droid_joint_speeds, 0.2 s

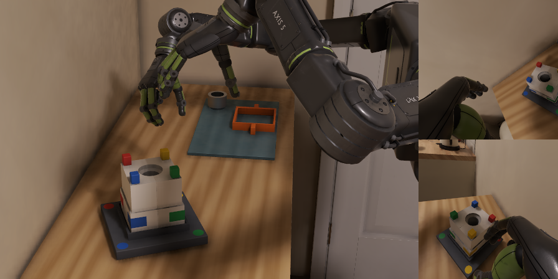R joints 74 27 -59 64 97 -75 -11, 576 -80 221, -33 24 -91, 65 76 -3, 54, tips 15 12 124, 24 81 126, 7 81 126, -10 41 66, -22 39 59. L joints 106 55 -70 112 80 -97 55, 464 229 409, 0 0 -100, -100 0 0, 96, tips 15 12 123, 21 -106 124, 4 -106 125, -13 -107 122, -28 -104 102. Torso joints 450. Base. Camera 327 1281 823, 10 -90 -43, -99 -12 0

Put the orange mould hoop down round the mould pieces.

[-0.48, 0.77, 0.86, 0.58, -0.28, -0.50, 0.52, 0.44, 0.000, 0.000, 0.000, 0.000, 0.000, 0.000, 0.000, 0.000, 0.000, 0.000, 0.000, 0.000, 0.000, 0.000, 0.000, -0.01, 0.01, 0.00, 0.01, -0.01, 0.01, 0.00, 0.00, 0.000, 0.000, 0.000, 0.000, 0.000, 0.000, 0.000, 0.000, 0.000, 0.000, 0.000, 0.000, 0.000, 0.000, 0.000, 0.005, 0.000, 0.000, 0.00]
